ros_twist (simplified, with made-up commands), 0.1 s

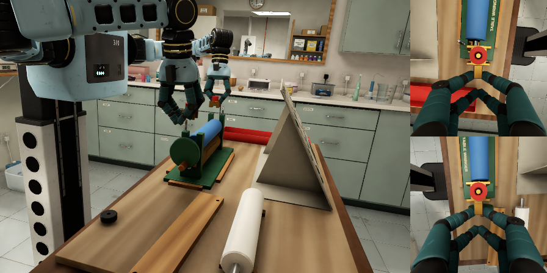R 447 -191 203, 3 17 -99, 100 -3 3, 7, tips 18 -12 130, 19 12 131, -19 4 130, -19 -6 130. L 436 202 186, 5 -16 -98, -100 -8 -4, 7, tips 18 10 130, 19 -13 130, -19 -6 130, -19 4 130. Base. Camera 666 -779 340, -25 93 -28, 96 28 6

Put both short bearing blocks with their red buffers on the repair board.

right_twist: {linear: {x: -0.154, y: -0.158, z: -0.036}, angular: {x: -0.05, y: -0.01, z: -0.54}}
right_gripper: {position: 0.000}
right_thumb: {thumb_x: 0.009, thumb_y: 0.033, thumb_z: -0.024}
right_index: {index_x: 0.000, index_y: -0.038, index_z: -0.035}
right_middle: {middle_x: 0.000, middle_y: -0.039, middle_z: -0.035}
right_ring: {ring_x: 0.000, ring_y: 0.038, ring_z: -0.035}
left_twist: {linear: {x: -0.145, y: 0.138, z: -0.038}, angular: {x: 0.04, y: -0.02, z: 0.49}}
left_gripper: {position: 0.000}
left_thumb: {thumb_x: 0.000, thumb_y: 0.000, thumb_z: 0.000}
left_index: {index_x: 0.000, index_y: 0.000, index_z: 0.000}
left_middle: {middle_x: 0.000, middle_y: 0.000, middle_z: 0.000}
left_ring: {ring_x: 0.000, ring_y: 0.000, ring_z: 0.000}
cmd_vel: {linear: {x: 0.000, y: 0.000}, angular: {z: 0.00}}
